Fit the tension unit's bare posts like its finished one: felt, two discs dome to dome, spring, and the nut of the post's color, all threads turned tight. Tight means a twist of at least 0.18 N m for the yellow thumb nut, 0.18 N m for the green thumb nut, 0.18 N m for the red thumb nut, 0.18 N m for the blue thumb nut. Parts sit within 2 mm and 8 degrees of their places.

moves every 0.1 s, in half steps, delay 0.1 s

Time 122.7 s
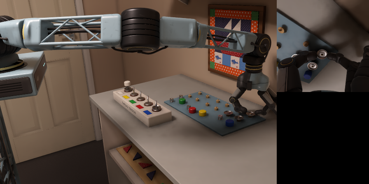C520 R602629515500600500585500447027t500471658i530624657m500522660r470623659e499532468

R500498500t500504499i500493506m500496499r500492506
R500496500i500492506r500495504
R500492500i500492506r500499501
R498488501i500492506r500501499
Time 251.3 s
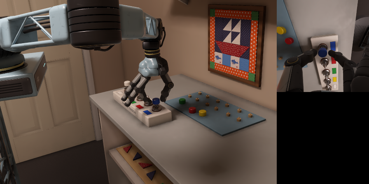C520 R509610528500600500409500458035t500469676i530624657m500528678r470624657e475518420

R501500502500418500500e503506503
R500500500500424500500
R500500500500452500500e501504502
hold
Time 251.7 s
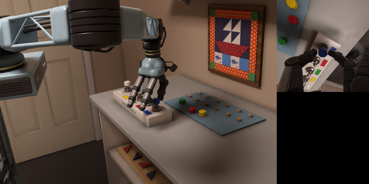C520 R509610528500600500446500416035t500469676i530624657m500528678r470624657e475518420

hold
hold
R499500498500504500500t500503500m500498500
R499500498500506500500t500506500m500495500
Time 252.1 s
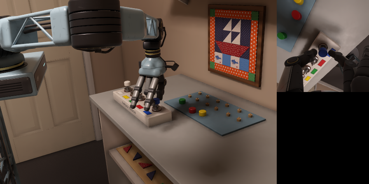C520 R509610528500600500448500415035t500469676i530624657m500528678r470624657e475519420

R499500498500512500500m500495500
R500500500500520500500t500506500m500495500
R500500500500538500500t500501499m500495500e500500500
R499500498500556500500t500505498m500494498
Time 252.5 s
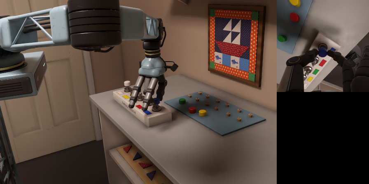C520 R509610528500600500438500422027t500474677i530624657m500524678r470624657e475518420

R497500499500572500500t500512495i500494505m500483493r500494505e501500502
R498500501500580500500t500519493i500493506m500474489r500493506
R500500500500582500500t500521492i500493506m500473488r500492506e501500504
R500498500500582500500i500492506r500492506
